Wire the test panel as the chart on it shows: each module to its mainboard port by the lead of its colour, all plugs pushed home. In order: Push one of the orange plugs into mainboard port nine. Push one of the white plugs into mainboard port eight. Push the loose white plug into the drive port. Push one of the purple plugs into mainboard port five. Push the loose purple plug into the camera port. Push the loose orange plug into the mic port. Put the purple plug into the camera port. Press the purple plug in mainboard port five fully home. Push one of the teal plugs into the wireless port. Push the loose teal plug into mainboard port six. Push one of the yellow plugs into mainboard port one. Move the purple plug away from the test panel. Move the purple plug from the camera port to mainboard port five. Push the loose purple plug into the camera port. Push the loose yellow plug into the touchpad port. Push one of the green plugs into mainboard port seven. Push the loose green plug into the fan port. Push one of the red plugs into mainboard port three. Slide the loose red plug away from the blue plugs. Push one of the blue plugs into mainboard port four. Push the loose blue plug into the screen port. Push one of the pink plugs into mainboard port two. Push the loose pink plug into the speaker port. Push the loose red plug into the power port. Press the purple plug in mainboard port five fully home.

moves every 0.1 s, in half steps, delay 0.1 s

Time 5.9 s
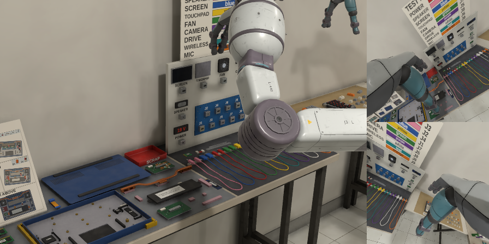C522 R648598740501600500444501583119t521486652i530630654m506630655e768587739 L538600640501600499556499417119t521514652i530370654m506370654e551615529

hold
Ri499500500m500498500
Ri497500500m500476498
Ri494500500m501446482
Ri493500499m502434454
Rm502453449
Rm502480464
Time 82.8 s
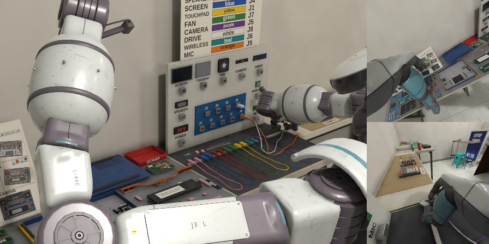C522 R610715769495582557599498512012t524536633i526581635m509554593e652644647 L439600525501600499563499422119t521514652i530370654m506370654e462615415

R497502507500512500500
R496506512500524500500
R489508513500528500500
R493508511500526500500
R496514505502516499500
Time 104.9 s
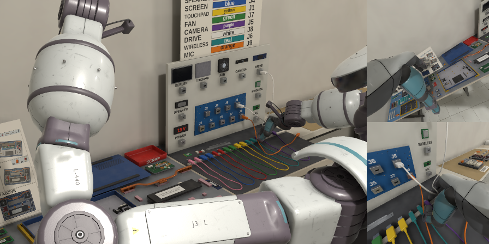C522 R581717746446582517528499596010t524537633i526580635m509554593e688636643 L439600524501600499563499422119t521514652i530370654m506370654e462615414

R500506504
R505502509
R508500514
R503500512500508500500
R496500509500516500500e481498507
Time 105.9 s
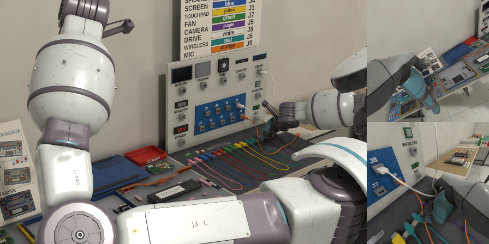C522 R586718750452582531554500584010t524537633i526580635m509554593e684638644 L439600524501600499563499422119t521514652i530370654m506370654e462615414

R517504497500538500500
R509502495499538498500
R499504491499534498500
R497500495501522497500
R499500498
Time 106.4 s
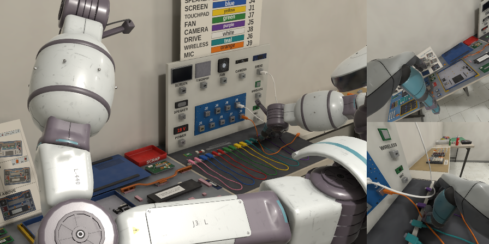C522 R589718749465582545578499562010t524537633i526580635m509554593e676640646 L439600524501600499563499423119t521514652i530370654m506370654e462614414

hold
hold
R500492500t500499500
R500486500500498500500
R498488501500492500500
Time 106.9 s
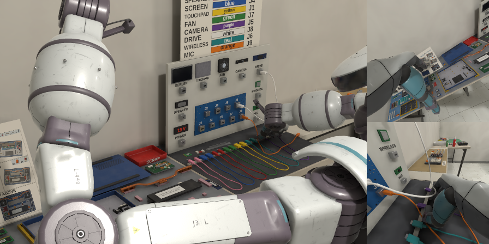C522 R589717749466582546579498562010t524536633i526580635m509554593e676639646 L439600525501600499563499422119t521514652i530370654m506370654e462614414

R497496502498484501500e516490500
R493500504500478500500
R493502504500474500500
R494500506500470500500
R494500506500468500500
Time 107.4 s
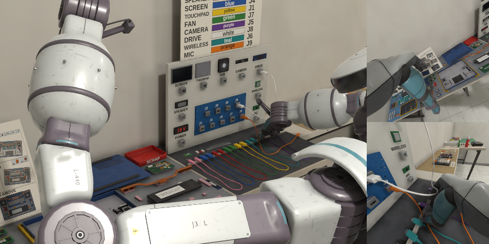C522 R587716750459583538566498575011t524536633i526580635m509554593e679638645 L439600525501600499563499422119t521514652i530370654m506370654e462615414

R491500505499466503500
R491502505499466503500e524492493
R492502507501468502500e517490494
R491500505501470502500
R496502505500476500500
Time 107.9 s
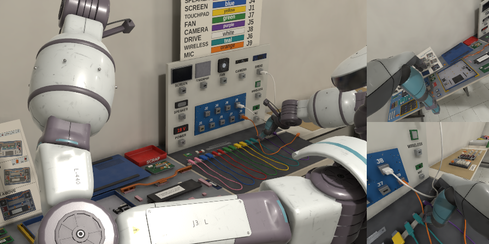C522 R584717751449583524540499591011t524536633i526580635m509554593e685637644 L439600524501600499563499423119t521514652i530370654m506370654e462614414

R496500505500482500500
R498508504501488502500
R499516503
R498516501
R498508501
